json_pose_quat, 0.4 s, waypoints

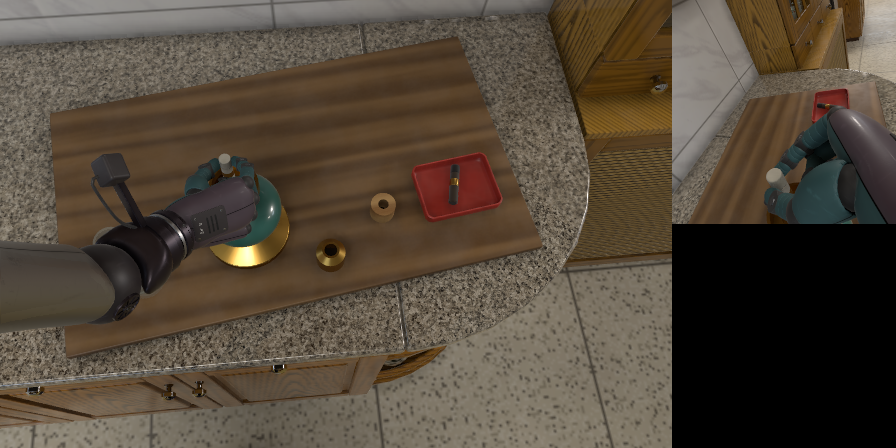R 573 -247 243, 81 -8 -58, -10 -100 0, 3, tips 15 33 124, 16 59 125, 7 44 66, -10 42 59, -21 41 53. Camera 201 -293 893, 37 -10 -92, -22 -98 2
{"arm": {"position": [0.573, -0.247, 0.243], "rotation": [0.021, 0.889, -0.044, 0.455], "gripper": 0.003, "thumb": [0.015, 0.033, 0.124], "index": [0.016, 0.059, 0.125], "middle": [0.007, 0.044, 0.066], "ring": [-0.010, 0.042, 0.059], "little": [-0.021, 0.041, 0.053]}}

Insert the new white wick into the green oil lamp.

{"arm": {"position": [0.574, -0.249, 0.235], "gripper": 0.000, "thumb": [0.016, 0.038, 0.123], "index": [0.017, 0.055, 0.124], "ring": [-0.010, 0.041, 0.059], "little": [-0.021, 0.040, 0.054]}}
